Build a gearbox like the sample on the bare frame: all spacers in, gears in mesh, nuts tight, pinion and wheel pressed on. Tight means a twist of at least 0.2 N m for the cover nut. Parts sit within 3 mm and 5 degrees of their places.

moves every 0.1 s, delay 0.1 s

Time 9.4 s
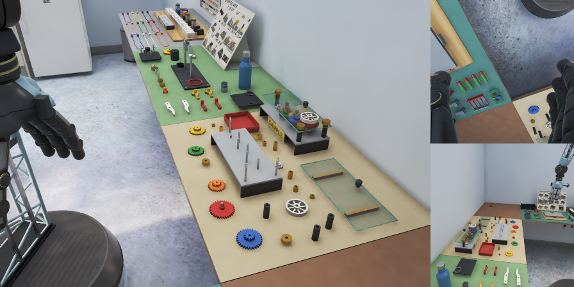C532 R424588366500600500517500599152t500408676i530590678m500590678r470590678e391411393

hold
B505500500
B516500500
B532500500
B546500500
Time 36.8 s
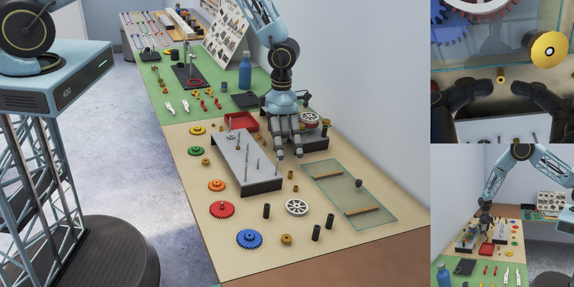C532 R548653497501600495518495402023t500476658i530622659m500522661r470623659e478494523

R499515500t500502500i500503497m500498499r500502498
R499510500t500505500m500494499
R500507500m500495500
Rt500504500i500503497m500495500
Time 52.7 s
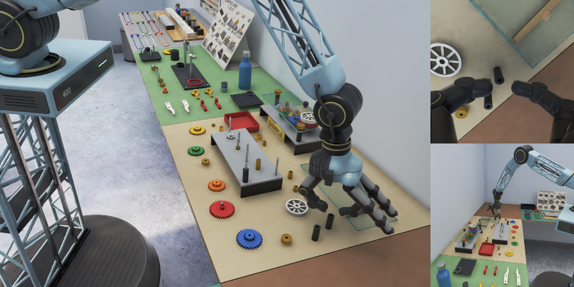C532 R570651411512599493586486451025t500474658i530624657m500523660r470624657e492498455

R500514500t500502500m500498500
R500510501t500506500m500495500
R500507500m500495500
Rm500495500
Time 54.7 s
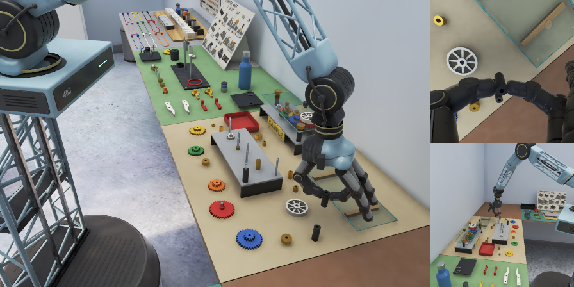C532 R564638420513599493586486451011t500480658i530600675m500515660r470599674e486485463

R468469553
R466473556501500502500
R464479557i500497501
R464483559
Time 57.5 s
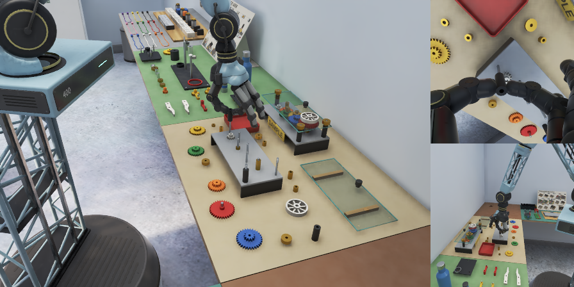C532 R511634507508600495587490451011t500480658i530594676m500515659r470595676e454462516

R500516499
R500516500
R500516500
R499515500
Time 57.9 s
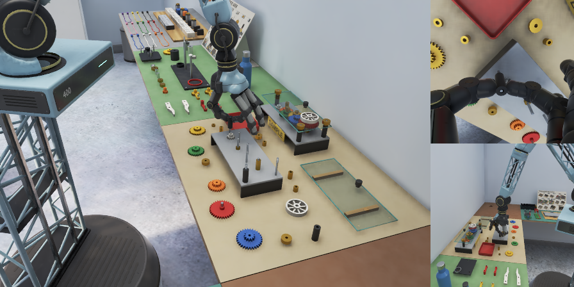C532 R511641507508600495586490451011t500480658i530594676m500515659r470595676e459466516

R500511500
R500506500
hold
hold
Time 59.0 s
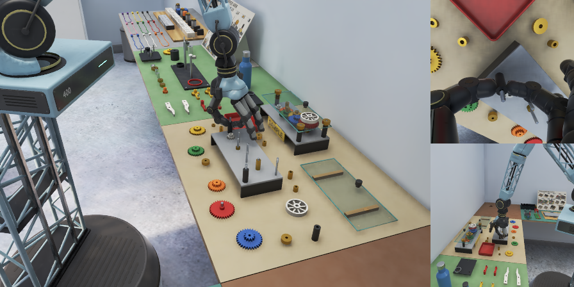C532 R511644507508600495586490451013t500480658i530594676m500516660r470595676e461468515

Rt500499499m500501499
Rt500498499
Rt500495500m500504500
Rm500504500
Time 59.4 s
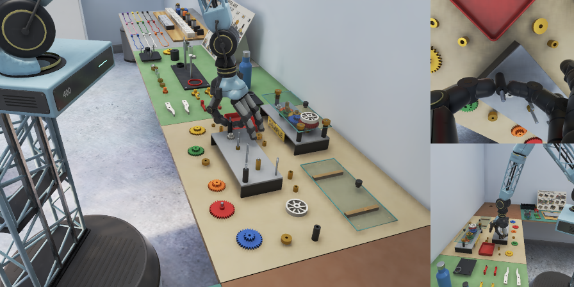C532 R511644507508600495586490451016t500478657i530594676m500517659r470595676e461468515

Rt500498500i500509496m500504500r500509496
Ri500519490r500517491
Ri500520489r500517490
R500493499i500516489r500516489
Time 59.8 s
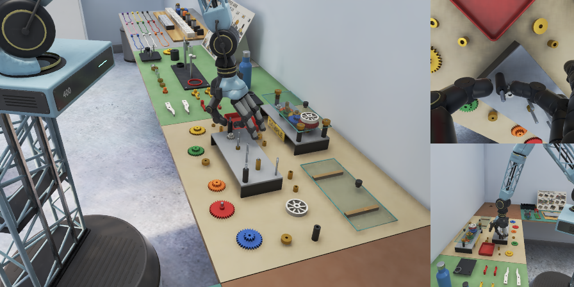C532 R511644507508600495586490451023t500475657i530607670m500521659r470606671e461468516

R500483499i500512491m500501501r500514489
R502469494500499500500i500509492m500502501r500511492
R507458483500498500500r500507495
R515460466500497500500i500502498m500501500
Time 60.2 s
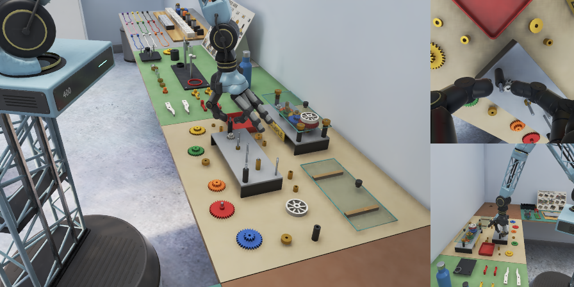C532 R511635505509599495587490452024t500475657i530622660m500522660r470623658e454461513

R523474450500496500500i500503497
R527490441499495500500i500503497r500500499
R529498438499494500500i500503497
R528499439500494500500i500503497r500503497
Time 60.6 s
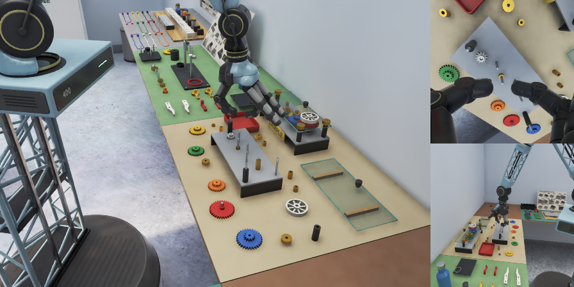C532 R521626485509599495590489457024t500475657i530619662m500523660r470622659e458458498

R528499438500493499500i500503497
R528500437500493499500i500506494r500505496
R528501437499492499500r500505496
R529503437500492499500r500503497e517513457
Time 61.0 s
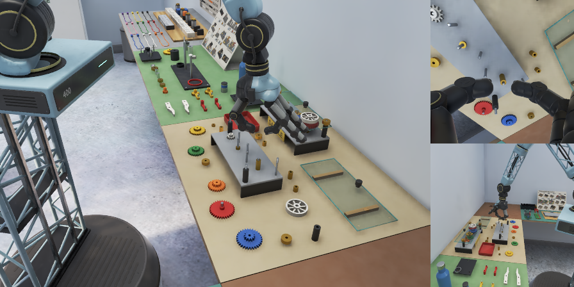C532 R532626460510599496594489466024t500475657i530618663m500523660r470623658e466461479

R529504437500492498500r500500499e517515456
R528507437500492498500r500501499e517518454
R528510438500492498500r500503497e517520452
R528515438500492499500r500503497e517525452
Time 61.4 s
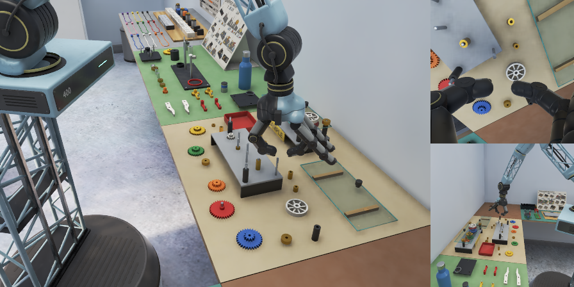C532 R544628435512599497597488478024t500475657i530619662m500523660r470622660e473468461

R528518440500493499500r500504497e517529452
R526524443500493499500r500504496
R524530448500494498500r500503497
R519534459500495498500r500501499
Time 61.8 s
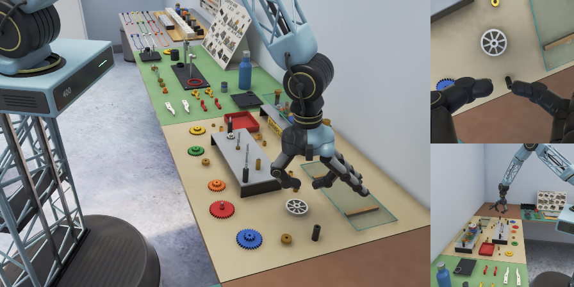C532 R555637411512599499599488488024t500475657i530619662m500523660r470625657e480482442

R511532476499497498500
R504523491
R501511499
R500503500500500499500
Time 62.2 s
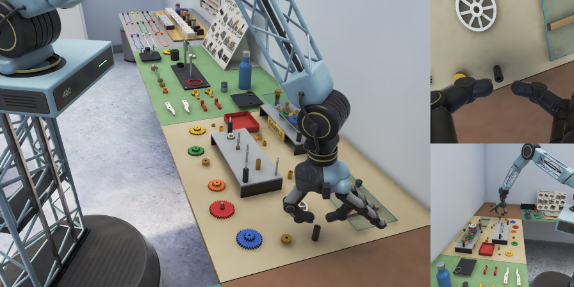C532 R560648402514599499599486492024t500475657i530619662m500523660r470625657e484491436

hold
R500500501500500500500
R500500501
R500505500
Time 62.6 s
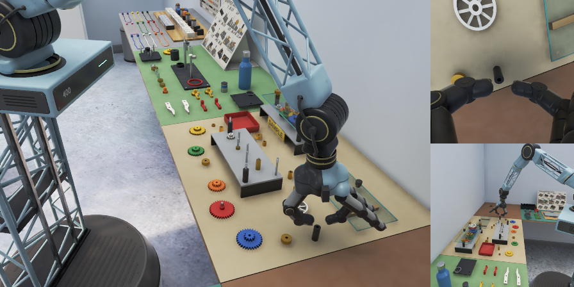C532 R560648402514599499599486492024t500475657i530619662m500523660r470625657e484491435

R499511499
R499515500
R500515500t500501501m500498500
R500511501t500505501m500495500
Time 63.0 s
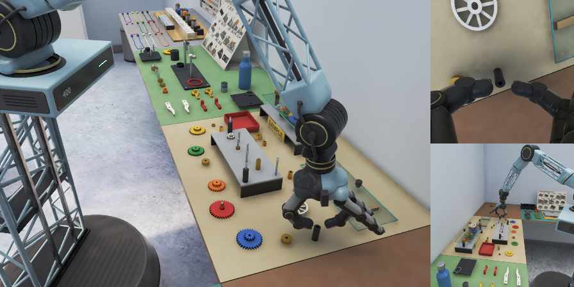C532 R560653402514599499599486492024t500475657i530619662m500523660r470625657e486494434

R500508500t500505500m500495500
Rm500495500
Rt500504500m500495500
Rt500503500m500495500
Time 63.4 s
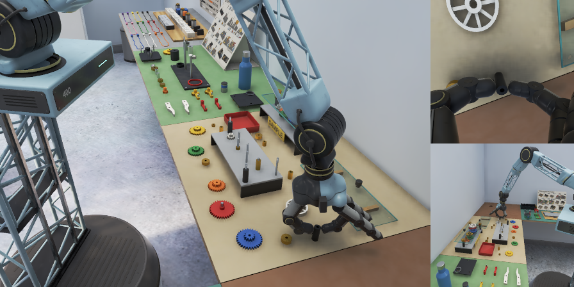C532 R560655402514599499599486492015t500480658i530619662m500517660r470625657e486495434

Rt500500499m500498500
Ri500505495m500497498r500498501
Rt500502498i500502498m500495497r500493506
Rt500504498i500497502m500493496r500493506
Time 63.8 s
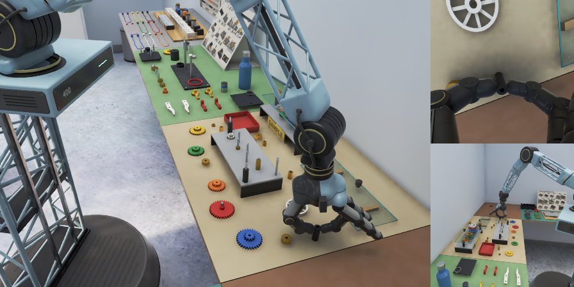C532 R560655402514599499599486492012t500480658i530619662m500515660r470623658e486495434

Rt500504498i500495504r500492506
Rt500505498i500495504m500493497r500492506
R500497500i500497502r500492506
R500491500i500498501r500492505
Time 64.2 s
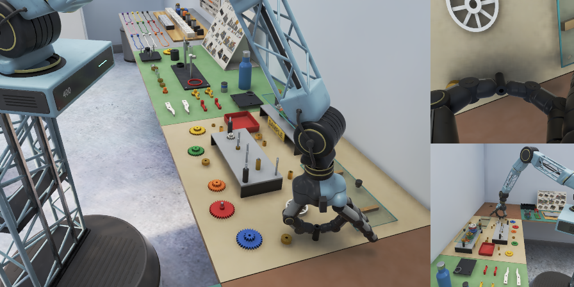C532 R560655402514599499599486492010t500481657i530611668m500514659r470614665e486495434

R499482502i500498501r500492505
R498473505500499500500i500496502r500492505
R496465510500498501500i500495503r500492505
R493458518500497501500i500494503r500492504
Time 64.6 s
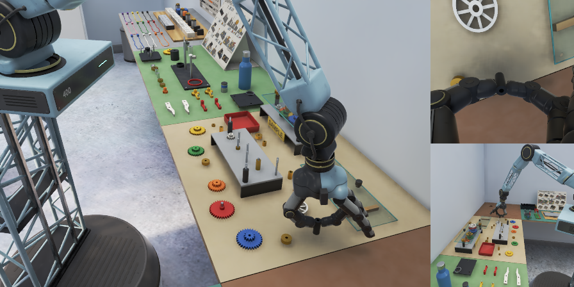C532 R559647403514599499599486493010t500481658i530607671m500514659r470604672e483488436

R489456530500496501500i500494503r500494503
R485456542500495501500r500495502
R481462552500494502500i500495502r500496502
R478471559500493503500
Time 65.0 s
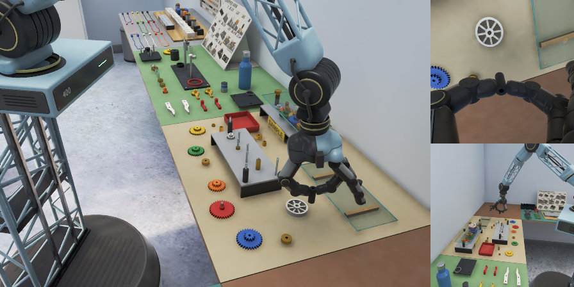C532 R554630416514599500599486499010t500481658i530600674m500514659r470597675e474472447

R477482562500494503500i500495502e484475540
R477493563500495502500
R480502556500496502500
R485509540500497502500
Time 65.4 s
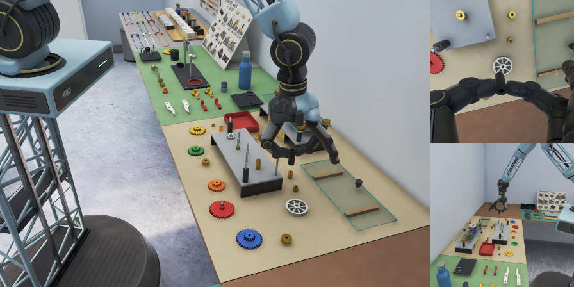C532 R545623441511599500599489507010t500481658i530595676m500514659r470595676e468463462

R492510522500498501500
R496507509
hold
hold
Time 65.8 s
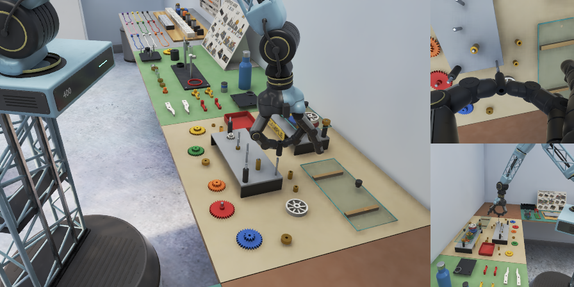C532 R541627450510599500599490509010t500481658i530595676m500514659r470594677e469464465

hold
hold
R500503500500500501500
R500507501
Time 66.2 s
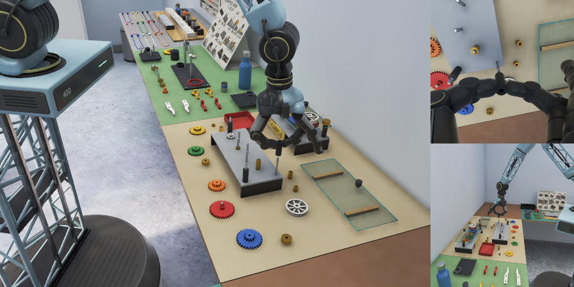C532 R541627450510600500599490509010t500481658i530595676m500514659r470594677e469464465

R500509501
R499508500
R499510500
R500514500
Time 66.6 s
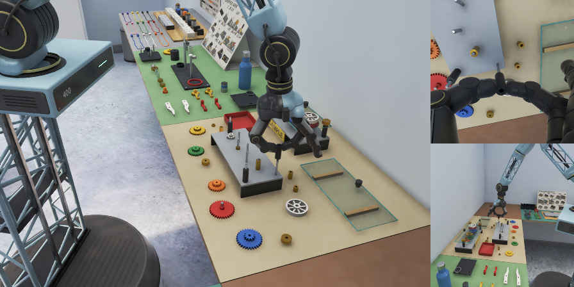C532 R541630450509600500599491509010t500481658i530595676m500514659r470594677e471466465

R501516500
R500516499
R499516500
R500517500
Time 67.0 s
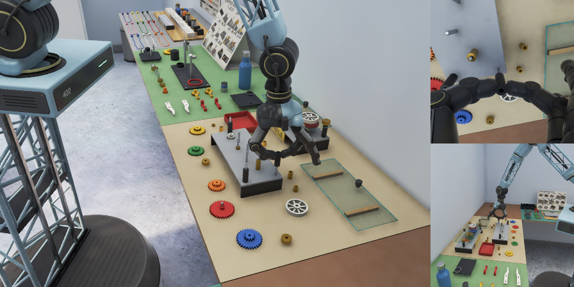C532 R541637450509600500599491509010t500481658i530595676m500514659r470594677e475470464

R500517500
R500516500
R500510500
R500506500
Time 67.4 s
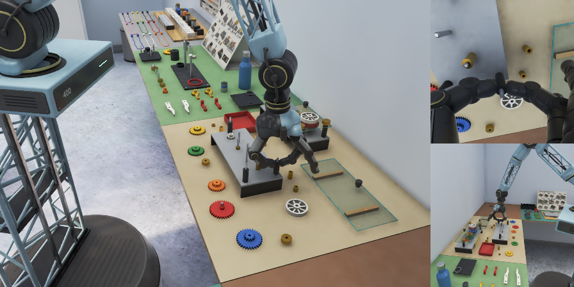C532 R541643450509600500599491509010t500481658i530595676m500514659r470594677e478474463

hold
hold
hold
hold
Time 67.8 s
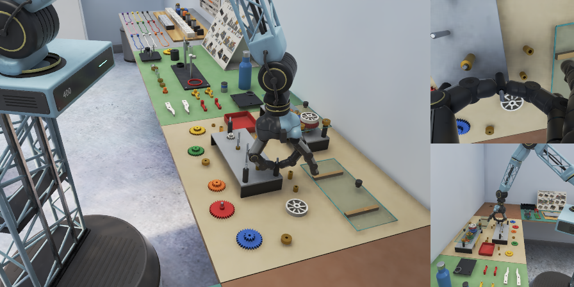C532 R541644450509600500599491509010t500481658i530595676m500514659r470594677e479475462

Rt500502499m500497499
R500499500t500500499m500499500
Rt500499500m500501500
Rt500499500
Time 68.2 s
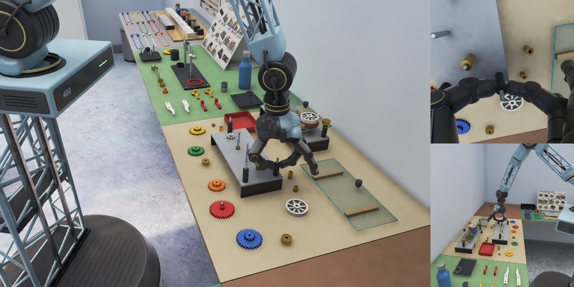C532 R541644450509600500599491509012t500480658i530595676m500515660r470594677e478475462

Rt500499500m500501499
Rt500499500m500501500
Rt500495500i500502499m500505500r500502499
Rt500494500i500515492m500506500r500516492
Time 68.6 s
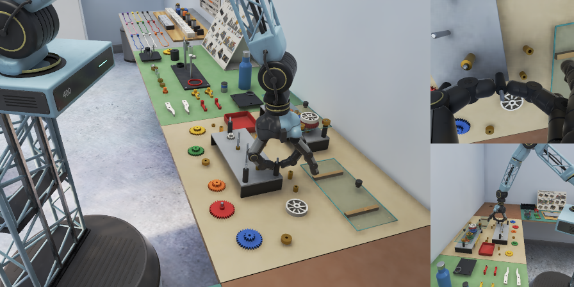C532 R541644450509600500599491509016t500478658i530595676m500517660r470595676e478475462

Rt500496500i500517491r500519489
Rt500499500i500516490r500518489
Rt500501500i500515489r500513491
R500494500i500513490r500512491
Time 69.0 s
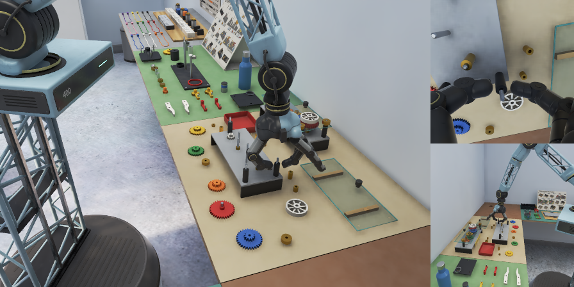C532 R541644450509600500599491509024t500475657i530614665m500522660r470617664e478475462

R499483500500499500500
R491471500500489500500t500497500i500505496m500504500r500505496
R477464501501473500500t500494500m500507500
R464468500501460500500m500506500
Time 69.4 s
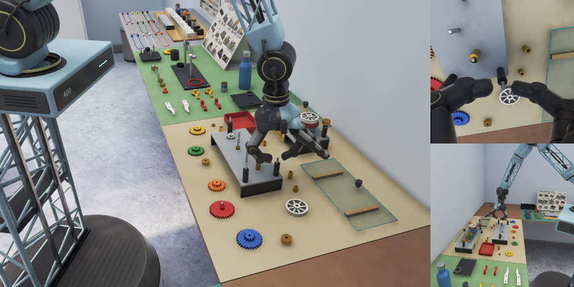C532 R538634450510600502596490526029t500473658i530624657m500525660r470624658e471467459

R457479499501455499500r500501498
R456491501501454500500
R457501501501453500500r500503497
R458508501502452500500r500503497
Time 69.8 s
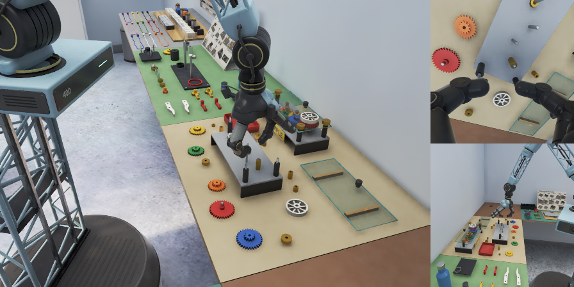C532 R520628451508599508561489579036t500470657i530624657m500529660r470620661e459459444

R459516500502451500500r500503497e492507460
R461524500502450501500r500503497e501514463
R465536502502450501500r500503497e513525466
R471544501502455501500r500503497
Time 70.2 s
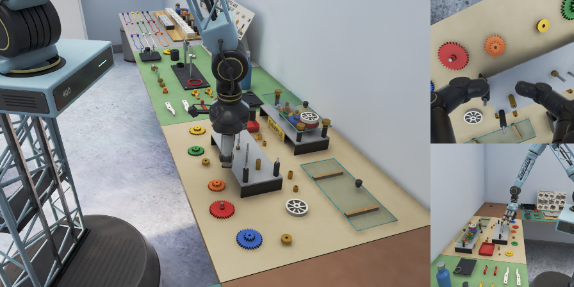C532 R505638451500599513495487599036t500469657i530624657m500529660r470619662e459464429

R481542501501469501500
R491532501501483501500r500506494
R498517501500494500500r500507494
R499506499
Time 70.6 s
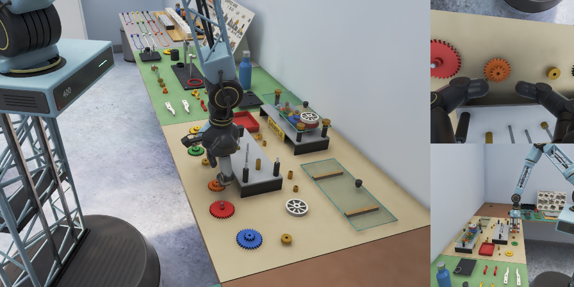C532 R499651451495599514465485592036t500469657i530624657m500529660r470619662e467474424

Rr500504497
Rr500503497
hold
R500504500
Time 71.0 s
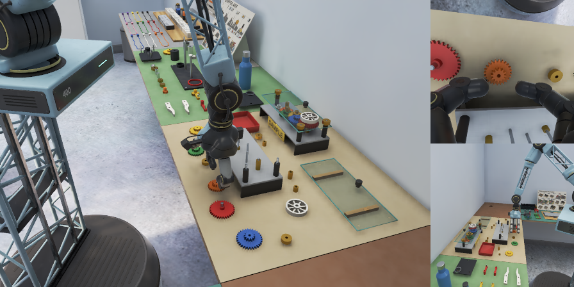C532 R499651451495599513465486593036t500469657i530624657m500529660r470624657e467474424

R500510500
R500515500
R500515500
R500512500t500504500m500497500
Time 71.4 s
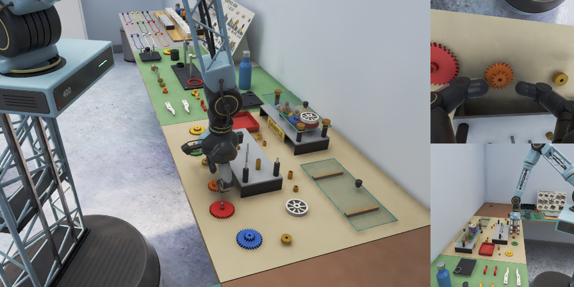C532 R499656451495599513465486593036t500469657i530624657m500529660r470625656e470478425

R500508500t500505500m500495500
R500505500
Rt500503500m500495500
Rt500503500m500495500
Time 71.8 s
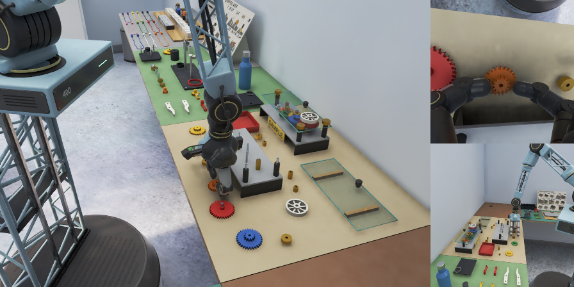C532 R499659451495599513465486593027t500474658i530624657m500524660r470625656e472480425

Rm500495500
Rt500503500m500495500
Rt500504500m500495500
Rt500499500m500499500
Rt500501499i500498501m500496498r500497502
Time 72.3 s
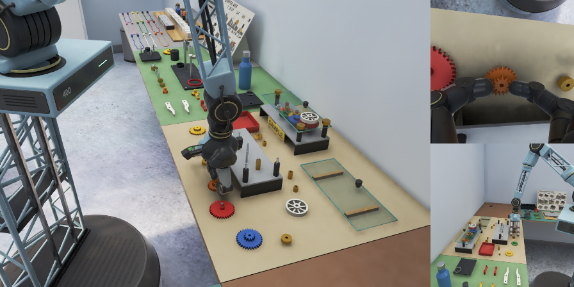C532 R499659451495599513465486593020t500476658i530624657m500519661r470625656e472480425

Rt500503498i500493506m500493496r500493506
R500499500t500504498i500493506m500492496r500493506
R500494500t500506497i500492506m500490495r500492506
R500488500i500492506r500492506
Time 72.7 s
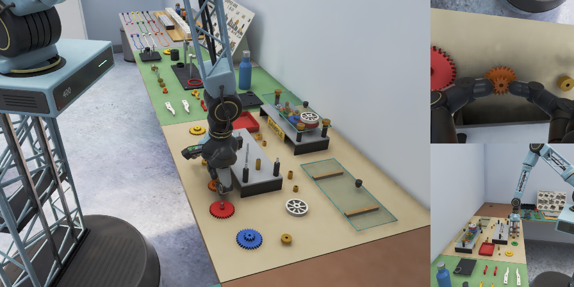C532 R499658451495599513465486593020t500476658i530617663m500518660r470617663e472479425

R501479502500502500500t500507497i500492506m500490495r500492506
R502471504500503500500i500492505r500492505
R504462509500507500500i500492505r500492505
R507457516500512500500i500492505r500492505
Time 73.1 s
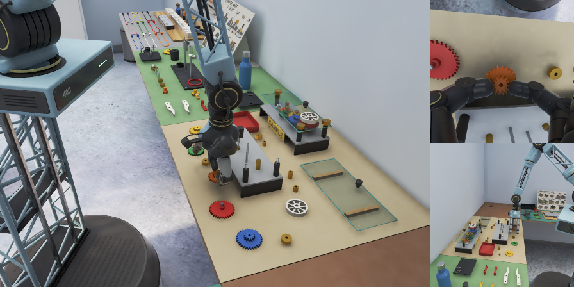C532 R500647453496599513470486594020t500476658i530607670m500519660r470607670e464470426

R512457528500521500500i500492505r500492505
R517462538501530501500i500493504r500492504
R518476542501534501500
R517489539500533500500r500495502
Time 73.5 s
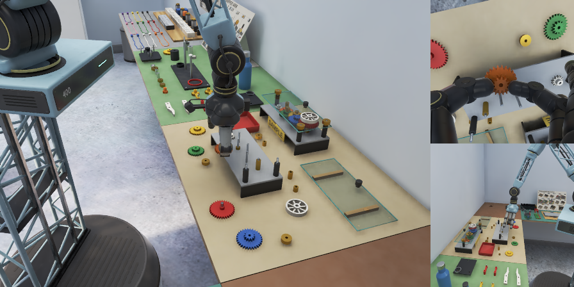C532 R506632466501599514507486599020t500476658i530599675m500519660r470598675e458459439

R516498537500532500500
R517500538500531500500
R517501538500530500500e509501540
R517502538500528499500e508503537
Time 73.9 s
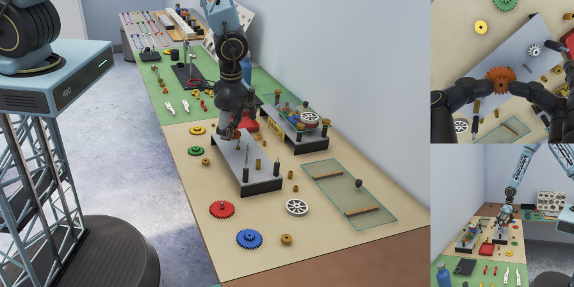C532 R513632482506599512549486586020t500476658i530598675m500519660r470596676e462458458

R513506532500523499500e509505532
R509509523500516500500e511507528
R506508512500509500500
R502504505
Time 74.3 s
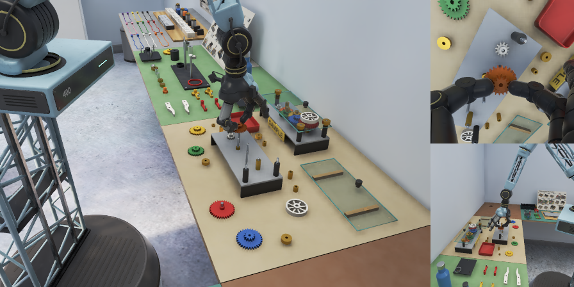C532 R517635492509599510569487571020t500476658i530598675m500519660r470596676e466461469

hold
hold
hold
R501503500498504503500
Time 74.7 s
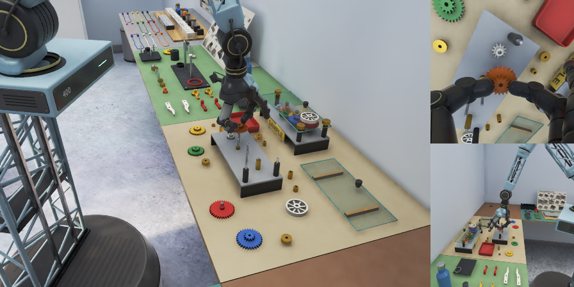C532 R517635492510599510570486571020t500476658i530598675m500519660r470596676e466461469

R501507501496508505500
R501509502496506505500
R500508501
R499509498
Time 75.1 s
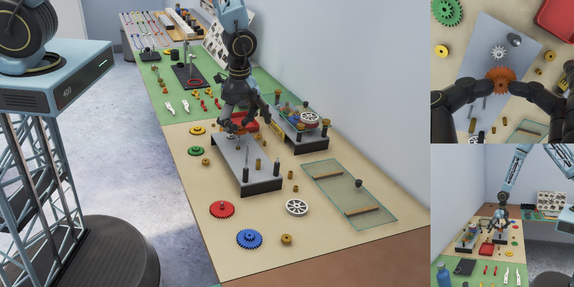C532 R517638492504600505575493566020t500476658i530598675m500519660r470596676e468463476

R500511500
R500514501
R500514500
R500513499
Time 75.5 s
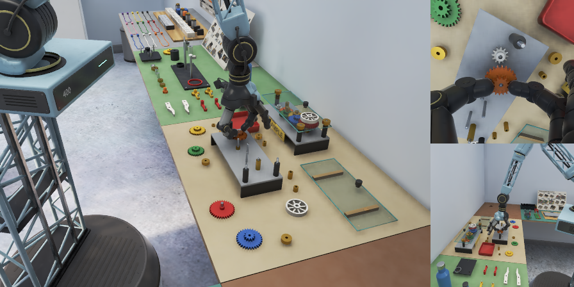C532 R517643492504600505575493566020t500476658i530598675m500519660r470596676e472467477

R500512500
R500509500
R500506500
hold
